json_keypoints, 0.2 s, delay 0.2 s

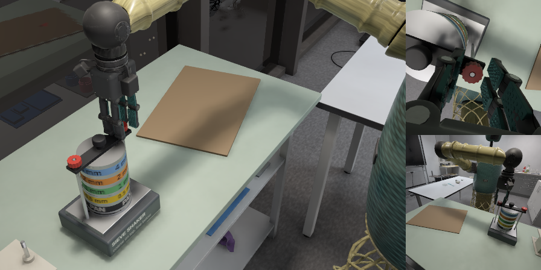R 726 135 250, -1 0 -100, -15 -99 0, 36. Base. Camera 274 795 860, 28 -72 -64, -93 -37 1
{"arm": {"points": [726.5, 135.0, 369.7, 729.9, 162.0, 249.6, 721.7, 107.1, 249.8]}, "base": [0.0, 0.0, 0.000]}

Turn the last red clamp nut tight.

{"arm": {"points": [727.1, 135.1, 369.7, 728.6, 151.2, 249.7, 723.6, 118.0, 249.8]}, "base": [0.2, 0.0, 0.000]}
